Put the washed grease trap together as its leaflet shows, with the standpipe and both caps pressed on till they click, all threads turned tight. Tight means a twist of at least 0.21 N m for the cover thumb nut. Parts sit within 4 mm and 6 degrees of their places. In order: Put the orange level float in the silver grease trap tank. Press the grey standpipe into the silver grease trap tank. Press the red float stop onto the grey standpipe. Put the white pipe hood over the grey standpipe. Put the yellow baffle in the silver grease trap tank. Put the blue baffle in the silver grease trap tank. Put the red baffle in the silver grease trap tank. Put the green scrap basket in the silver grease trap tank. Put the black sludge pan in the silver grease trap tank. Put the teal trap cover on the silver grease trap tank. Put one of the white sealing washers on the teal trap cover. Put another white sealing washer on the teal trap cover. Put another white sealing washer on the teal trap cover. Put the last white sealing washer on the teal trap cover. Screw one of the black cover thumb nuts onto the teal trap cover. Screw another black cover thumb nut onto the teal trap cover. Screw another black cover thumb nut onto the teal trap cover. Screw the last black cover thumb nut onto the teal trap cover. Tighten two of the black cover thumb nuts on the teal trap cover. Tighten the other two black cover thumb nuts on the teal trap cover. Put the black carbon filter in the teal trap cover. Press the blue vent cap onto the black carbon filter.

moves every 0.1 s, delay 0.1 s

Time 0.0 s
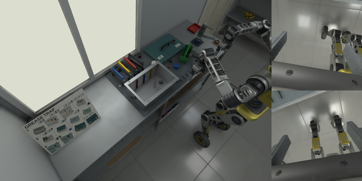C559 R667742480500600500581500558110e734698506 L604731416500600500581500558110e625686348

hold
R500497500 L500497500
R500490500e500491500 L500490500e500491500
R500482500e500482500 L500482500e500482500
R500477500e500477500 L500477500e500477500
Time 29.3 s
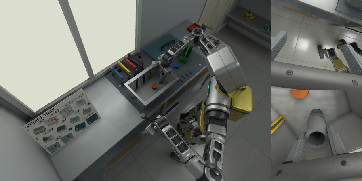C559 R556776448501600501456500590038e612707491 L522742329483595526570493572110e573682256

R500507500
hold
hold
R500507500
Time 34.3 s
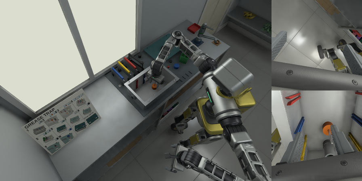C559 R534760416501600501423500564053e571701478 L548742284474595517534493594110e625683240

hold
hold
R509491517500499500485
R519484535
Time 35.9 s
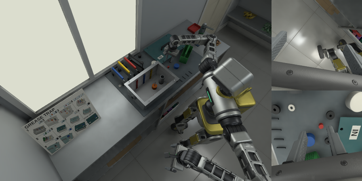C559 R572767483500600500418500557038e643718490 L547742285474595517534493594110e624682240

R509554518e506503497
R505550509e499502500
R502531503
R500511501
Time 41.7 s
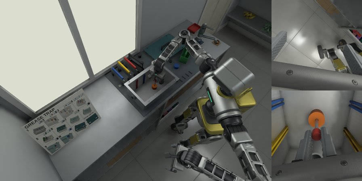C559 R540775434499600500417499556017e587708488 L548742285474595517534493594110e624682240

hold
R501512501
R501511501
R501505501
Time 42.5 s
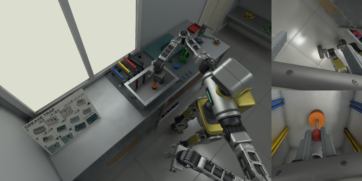C559 R540776434500600500417500556017e587708488 L547742285474595517534493594110e624682240

hold
R500497500500500500514
hold
hold
hold
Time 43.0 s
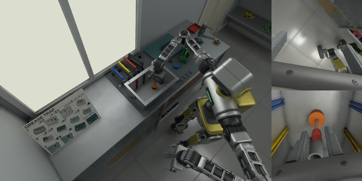C559 R540775434499600500417500556031e587708488 L547742285474595517534493594110e624682240

R500497501
R501477507
R501458516500500500540
R501456533501500500540
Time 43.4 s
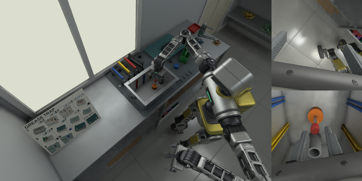C559 R540768437500600500417500556031e589707489 L547742285474595517534493594110e624682240

R502466550501500499538
R503478561500500499500
R503487565
R502495567
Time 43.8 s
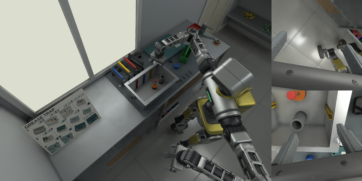C559 R541755459500600500417500556075e602708493 L547742285474595517534493594110e624682240

R502503566
R502517562e519507501
R502531555e514506500
R501545541e508504499
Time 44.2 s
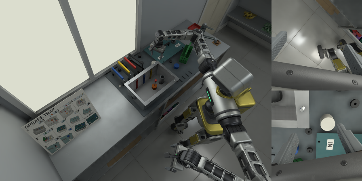C559 R542759486500600499417501556075e613710495 L547742285474595517534493594110e624682240

R500552527e502501499
R500554515e497500499
R500549508e494500499
R500531503
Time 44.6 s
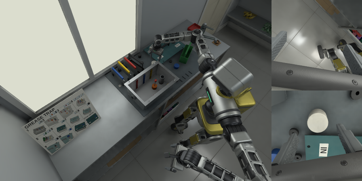C559 R543780496501600500417501556075e614711495 L547742285474595517534493594110e624682240

R500511500
R500502499
hold
hold
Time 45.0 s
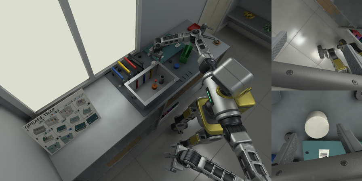C559 R543786497500600500417500556075e612711495 L547742285474595517534493594110e624682240

hold
R501510501
R501521502
R501523502
R500519500
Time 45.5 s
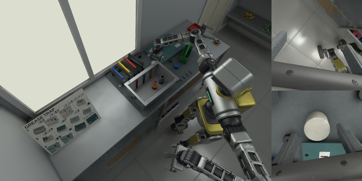C559 R543790497500600500417500556075e611711495 L547742285474595517534493594110e624682240

R500511499
R500505500
hold
hold
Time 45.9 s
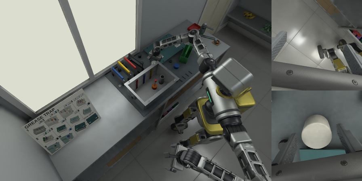C559 R543795497500600500417500556075e609711494 L547742285474595517534493594110e624682240

R500499500500500500474
hold
R500500500
hold
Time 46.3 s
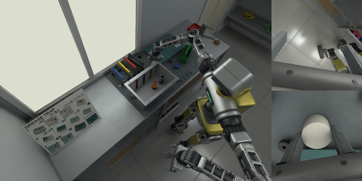C559 R543795497500600500417500556053e609711494 L547742285474595517534493594110e624682240

R501500500500500500494
hold
R500500500
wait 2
R500476499
R499453498
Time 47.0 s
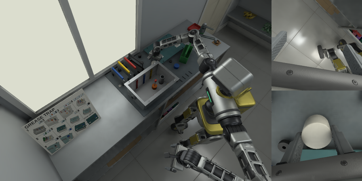C559 R543795497500600500417500556053e609711494 L547742285474595517534493594110e624682240

R498443497
R497443495
R495444490
R493446485
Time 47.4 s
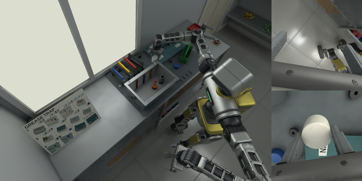C559 R542773496500600500417500556053e614711495 L547742285474595517534493594110e624682240

R491449479
R489454472
R490465462
R494476453
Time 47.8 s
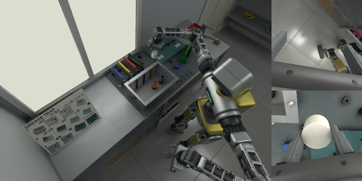C559 R539751487500600500417500556053e609709494 L547742285474595517534493594110e624682240

R502491449
R511504448
R523511452
R531512457
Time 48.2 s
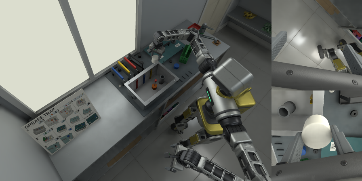C559 R539746466500600501417500556053e604708493 L547742285474595517534493594110e624682240

R536516463
R536519471
R524514484
R509506494
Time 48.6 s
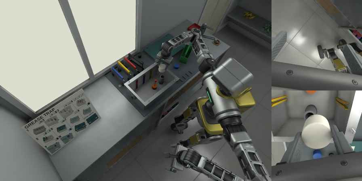C559 R554753450500600501417499556053e609709494 L547742285474595517534493594110e624682240

hold
hold
hold
R500512500
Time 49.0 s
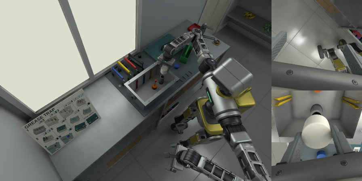C559 R556754448500600500417500556053e610709494 L547742285474595517534493594110e624682240

R500524500
R501529500
R501528500
R500523500
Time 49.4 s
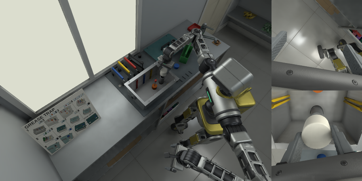C559 R556762448500600500417500556053e611709494 L547742285474595517534493594110e624682240

R500518500
R500514500
R500512500
R500507500
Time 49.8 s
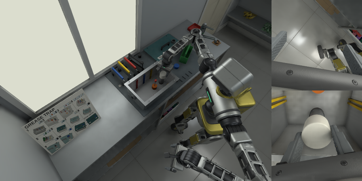C559 R556771448500600500417500556053e611710494 L547742285474595517534493594110e624682240

hold
hold
R500508500
R500517500
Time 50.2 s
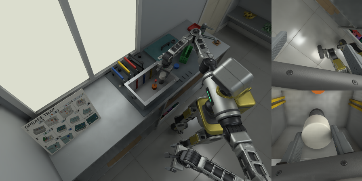C559 R556773448500600500417500556053e610710494 L547742285474595517534493594110e624682240

R499520500
R500518500
R500511500
R500505500500500500515
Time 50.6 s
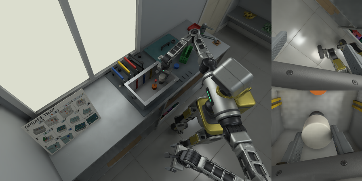C559 R556781448500600500417500556053e609710494 L547742285474595517534493594110e624682240

hold
hold
hold
R500495500
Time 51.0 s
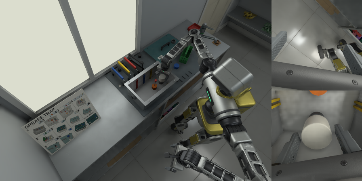C559 R556782448500600500417500556068e609710494 L547742285474595517534493594110e624682240

R496475501499503501500
R489455502499508501474
R473451503498519502500
R455458504496530504500
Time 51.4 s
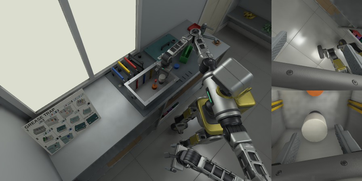C559 R554772448499600499420500560056e610710494 L547742285474595517534493594110e624682240

R442470506496539505500
R435481508496544506500
R432489509497546508500e460494488 Le500500500
R431494510499547509500e459492484
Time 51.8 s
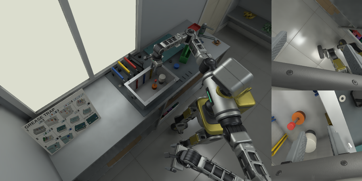C559 R531758451491600496463500593042e596709492 L547742285474595517534493594110e624682240

R431495511501547509500
R433497511502547508500
R437499511503544508500
R442503510504540507500
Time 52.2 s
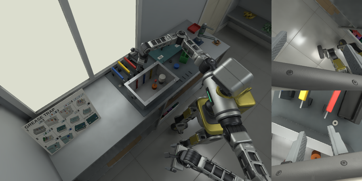C559 R502755455480598507531500595042e577706483 L547742285474595517534493594110e624682240

R455514508504532505500
R468525506503523504500
R483520505502512503500
R494509503502504501500
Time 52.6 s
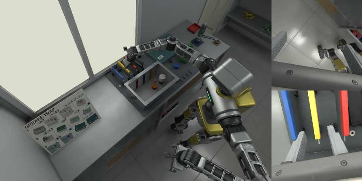C559 R482760458480596521572500569042e562708469 L547742285474595517534493594110e624682240

R499502501501501501500
hold
hold
hold
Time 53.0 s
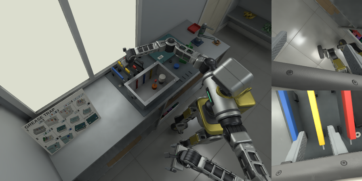C559 R480763459479595523575500566042e560709468 L547742285474595517534493594110e624682240

hold
R492508512e495500495
R484517522
R484523520
R490523512
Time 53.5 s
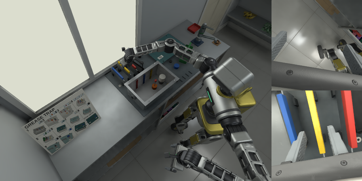C559 R477766464480595523575500566042e559710465 L547742285474595517534493594110e624682240

R495514506
R498506502
hold
hold
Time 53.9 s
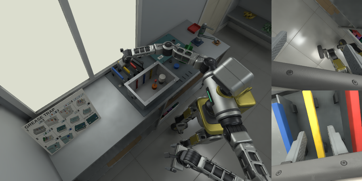C559 R474773467480595523575500566042e557713462 L547742285474595517534493594110e624682240

R500499500500500500465
hold
hold
hold
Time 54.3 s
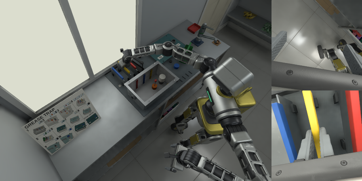C559 R474773467480595523575500566012e557713462 L547742285474595517534493594110e624682240

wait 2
R500475500
R500450500
R503437499
R506439497e505471503
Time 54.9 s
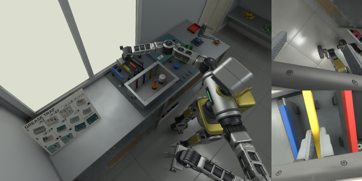C559 R474762467480595523575500566013e557709463 L547742285474595517534493594110e624682240

R512441496
R519444493
R529450490
R537457487
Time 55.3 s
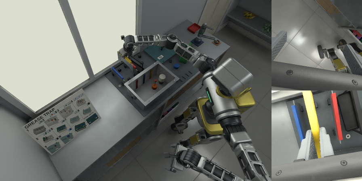C559 R479737465479595523575500566012e560698466 L547742285474595517534493594110e624682240

R545469484
R552480481
R555491480e528501524
R557499480e528504522
